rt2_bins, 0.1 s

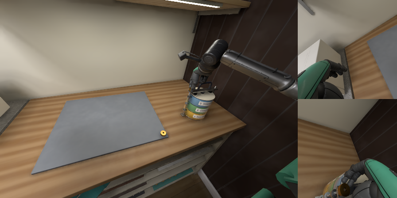R 499 -429 198, 0 0 -100, 76 -65 0, 26, tips 15 25 125, 24 66 125, 7 66 125, -9 42 57, -22 42 51. L 419 332 313, 0 0 -100, -98 -17 0, 96, tips 15 12 123, 21 -106 124, 4 -106 125, -13 -107 122, -28 -104 102. Base. Camera 151 -33 460, 74 -32 -59, -36 -93 5

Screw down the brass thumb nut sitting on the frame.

0 128 128 128 129 128 167 179 128 127 128 128 128 128 128 128 128 128 128 128 128 128 128 128 128 128 128 128 128 0 128 128 128 128 128 128 128 128 128 128 128 128 128 128 128 128 128 128
